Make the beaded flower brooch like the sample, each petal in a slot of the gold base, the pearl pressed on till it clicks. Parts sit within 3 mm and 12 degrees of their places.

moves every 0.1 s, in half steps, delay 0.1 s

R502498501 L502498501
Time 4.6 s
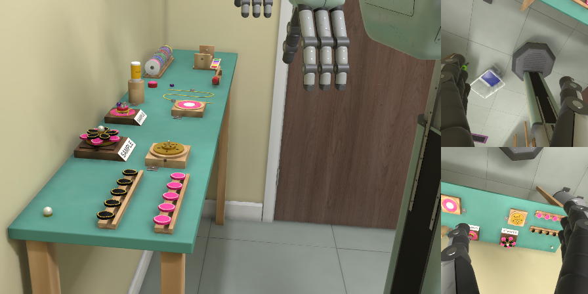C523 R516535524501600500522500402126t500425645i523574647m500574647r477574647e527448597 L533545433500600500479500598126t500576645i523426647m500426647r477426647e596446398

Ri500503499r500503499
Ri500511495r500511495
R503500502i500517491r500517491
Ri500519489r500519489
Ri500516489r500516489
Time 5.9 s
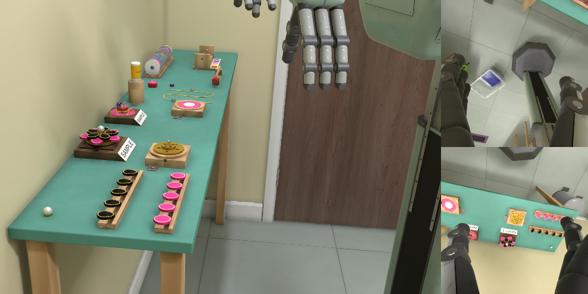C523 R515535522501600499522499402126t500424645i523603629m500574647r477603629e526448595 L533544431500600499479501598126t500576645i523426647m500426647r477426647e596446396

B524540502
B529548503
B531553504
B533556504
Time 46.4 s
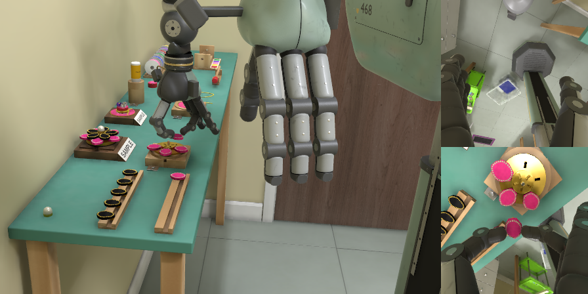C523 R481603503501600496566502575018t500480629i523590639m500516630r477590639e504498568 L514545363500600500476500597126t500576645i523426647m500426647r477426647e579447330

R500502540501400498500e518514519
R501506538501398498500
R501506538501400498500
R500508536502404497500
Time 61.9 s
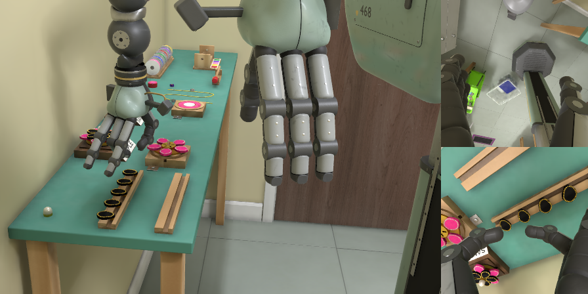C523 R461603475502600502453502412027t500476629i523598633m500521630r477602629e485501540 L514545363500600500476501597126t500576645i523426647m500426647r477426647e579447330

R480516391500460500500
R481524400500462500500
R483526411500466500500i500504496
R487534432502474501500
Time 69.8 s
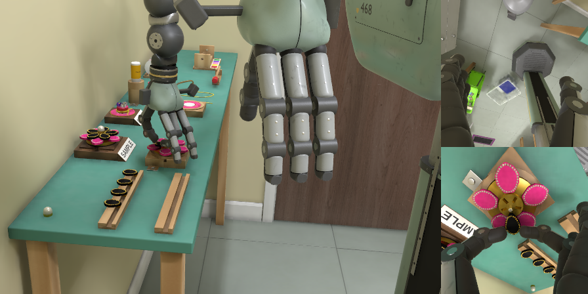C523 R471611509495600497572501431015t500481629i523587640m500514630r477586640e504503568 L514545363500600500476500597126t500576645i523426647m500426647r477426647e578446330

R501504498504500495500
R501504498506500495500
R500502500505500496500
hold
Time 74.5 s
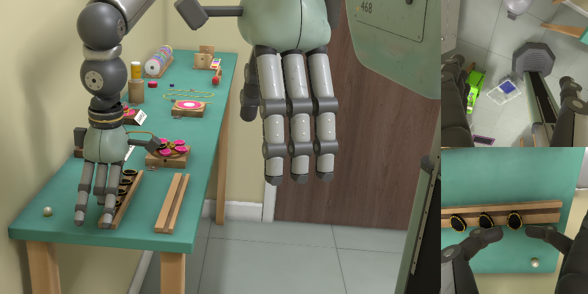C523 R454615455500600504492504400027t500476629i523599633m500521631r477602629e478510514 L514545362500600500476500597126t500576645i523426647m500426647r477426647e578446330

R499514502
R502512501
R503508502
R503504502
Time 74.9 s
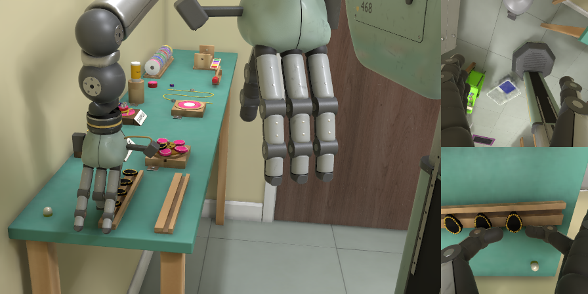C523 R454618455500600504494504400027t500476629i523599633m500521631r477602629e478512513 L514545362500600500476500597126t500576645i523426647m500426647r477426647e578446330

hold
hold
hold
Rt500504500m500497500
Rt500505500m500495500
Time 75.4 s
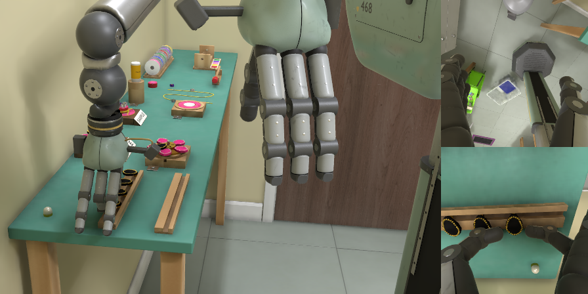C523 R454618455500600504494504400027t500476629i523599633m500521631r477602629e478512513 L514545362500600500476500597126t500576645i523426647m500426647r477426647e578446330

Rt500505500m500495500
Rt500504500m500495500
Rt500503500m500495500
Rt500499499m500498499
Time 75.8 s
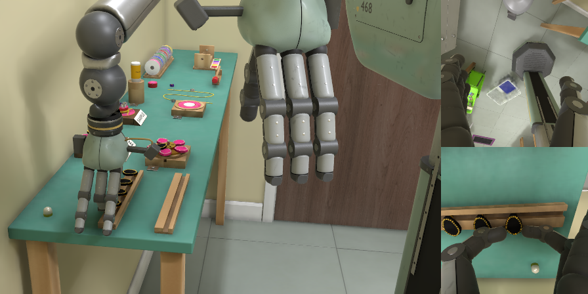C523 R454618455500600504494504400018t500481630i523599633m500517631r477602629e478512513 L514545362500600500476500597126t500576645i523426647m500426647r477426647e578446330

Rt500501498i500501499m500496498r500495504
Ri500498501r500494505
Rt500503498i500497502m500496498r500494505
Ri500498501r500494505
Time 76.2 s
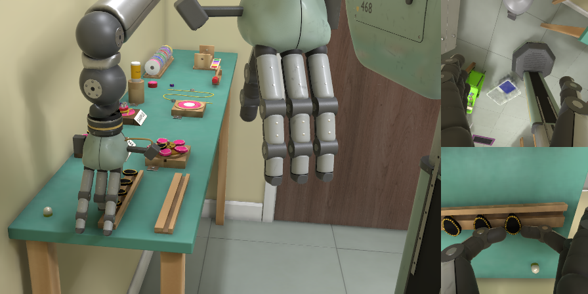C523 R454618455500600504494504400017t500480629i523595635m500515630r477598633e478512513 L514545362500600500476500597126t500576645i523426647m500426647r477426647e578446330

Rt500503499r500494505
Ri500502498r500494504
Rr500498501
R502488501500498500500
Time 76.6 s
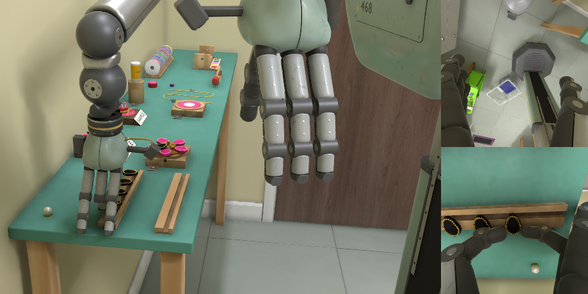C523 R454618455500600504494504400017t500481629i523590639m500515630r477591639e478512513 L514545362500600500476500597126t500576645i523426647m500426647r477426647e578446330

R504468505500496500500i500504497r500498501
R513450523500476500500e502460527
R525442552500444500500m500496499r500496503e507448556
R536444575500418500500e515446585
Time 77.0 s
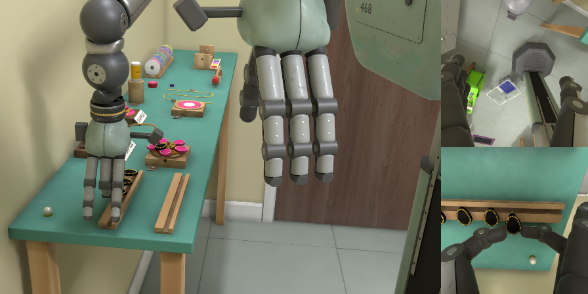C523 R455611458499600504508504400016t500481629i523590640m500515630r477589639e478508516 L514545362500600500476500597126t500576645i523426647m500426647r477426647e578446330

R541460587498404499500e524456594
R545474593498398499500t500503499m500496498r500500499e532464596
R543484591498396499500e537474589
R545488590500394497500
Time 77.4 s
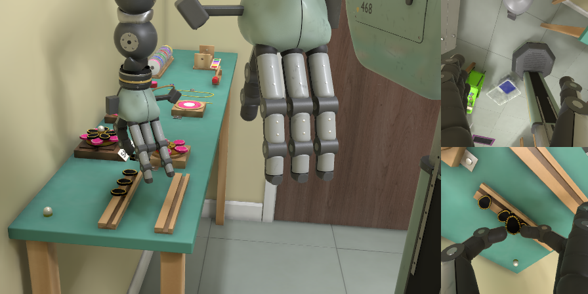C523 R464603477497600501571502430016t500481629i523590639m500515631r477587641e483497536 L514545363500600500476500597126t500576645i523426647m500426647r477426647e578446330

R543492589500396497500m500495498r500499500
R545500590500398497500e554510587
R541504587500400497500e558518585
R539510580501408498500
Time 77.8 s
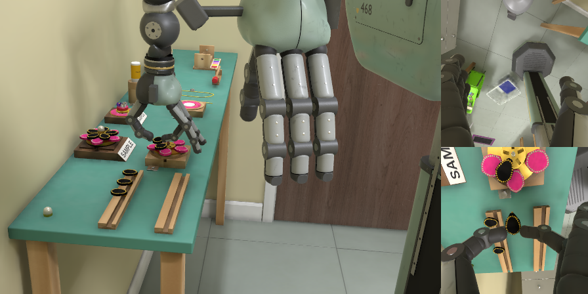C523 R473602496499600498600501499016t500481629i523590639m500514631r477586640e494496556 L514545363500600500476500597126t500576645i523426647m500426647r477426647e579446330

R534518564500424500500e547522554
R523522545500444500500e533526536
R512524524501470498500e513526515
R505520509501488498500e498512499
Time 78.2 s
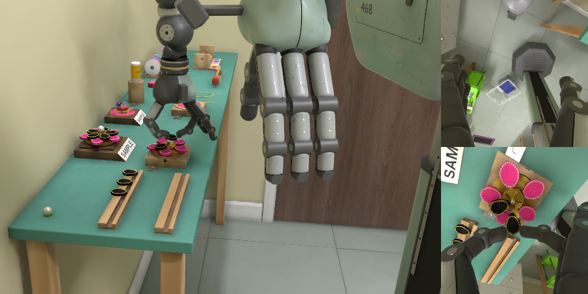C523 R479606508501600497588501547015t500481629i523590639m500514631r477586640e505501569 L514544363500600500476500597126t500576645i523426647m500426647r477426647e578446330

R503510502500496500500e498504499
hold
hold
R503498500
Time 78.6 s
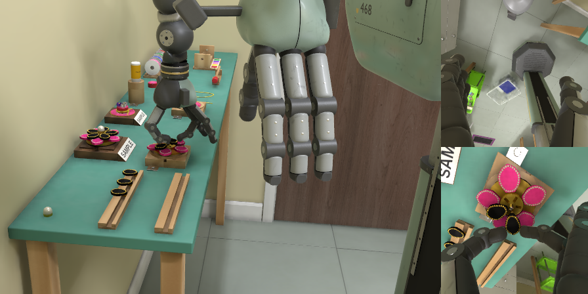C523 R479608509501600497587501550015t500481629i523590639m500514631r477586640e506502570 L514545363500600500476500597126t500576645i523426647m500426647r477426647e578446330

hold
R501498498
R502498497
hold
hold
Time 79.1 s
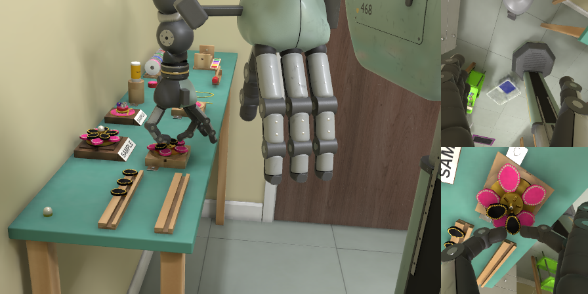C523 R479608509501600497587501550015t500481629i523590639m500514631r477586640e506502570 L514545363500600500476500597126t500576645i523426647m500426647r477426647e578446330

hold
R503504500498500499500
R502508501
R502506501498498499500
R503504500
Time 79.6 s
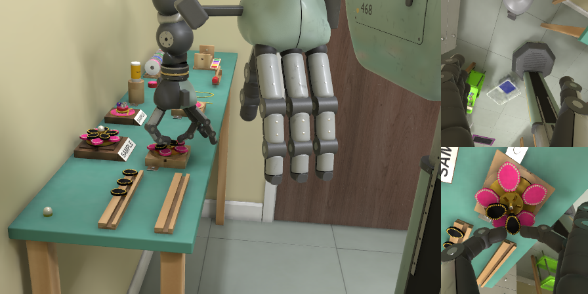C523 R479609508502600497587500550015t500481629i523590639m500514631r477586640e506503570 L514545363500600500476500597126t500576645i523426647m500426647r477426647e578446330

R503504500
R503504500
R501504498502500501500
R500504500503500502500
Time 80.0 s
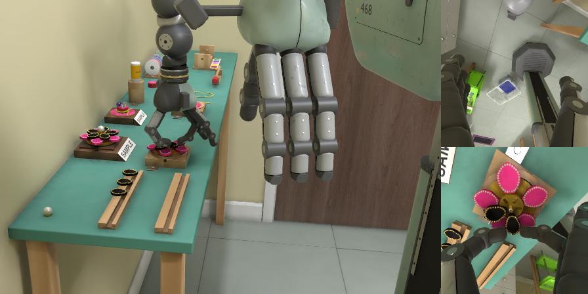C523 R479611509502600496586500551015t500481629i523590639m500514631r477586640e505503570 L514545363500600500476500597126t500576645i523426647m500426647r477426647e578446330

R500504500505500504500
R503504500506500505500
R504502498505500504500
hold
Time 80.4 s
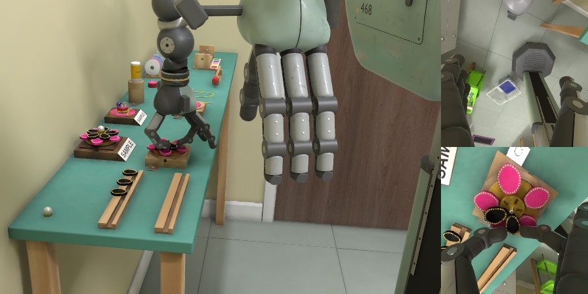C523 R479612509500600500586501551015t500481629i523590639m500514631r477586640e504503568 L514545363500600500476500597126t500576645i523426647m500426647r477426647e578446330

hold
hold
Rt500501499i500502499m500498499
Rt500500501i500501500m500499500
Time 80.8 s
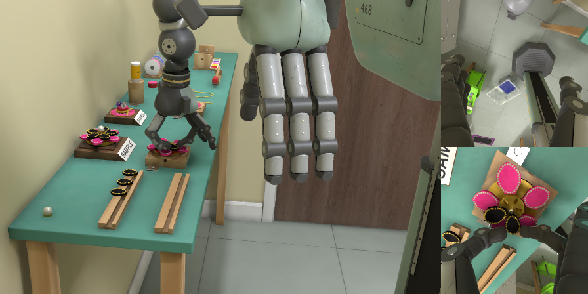C523 R479612508499600500586501551015t500481629i523590639m500514631r477586640e503503567 L514545363500600500476501597126t500576645i523426647m500426647r477426647e578446330

Rt500499500m500501500
Rt500499500
Rt500498500m500502500
Rt500496500i500506495m500506500r500507496
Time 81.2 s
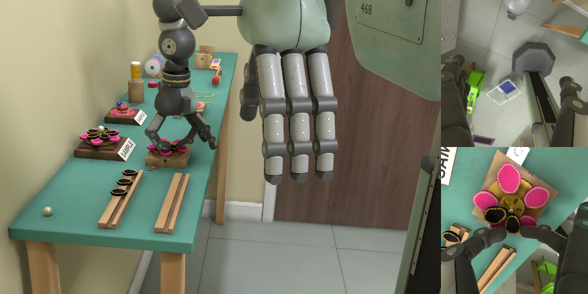C523 R479612508499600500586501551017t500480629i523589640m500515631r477586640e503503567 L514545363500600500476500597126t500576645i523426647m500426647r477426647e578446330

Ri500506496m500506500r500512493
Ri500511492m500505500r500512492
Rr500509493
Ri500507494
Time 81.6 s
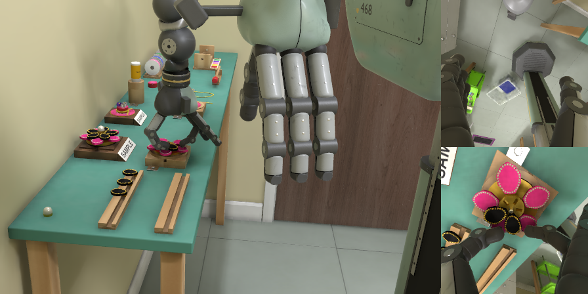C523 R479612508499600500586501551026t500477629i523596635m500521631r477598633e503503567 L514545363500600500476500597126t500576645i523426647m500426647r477426647e578446330

Ri500505496
hold
Ri500502498r500504496
Ri500501499
R501490498500504500500
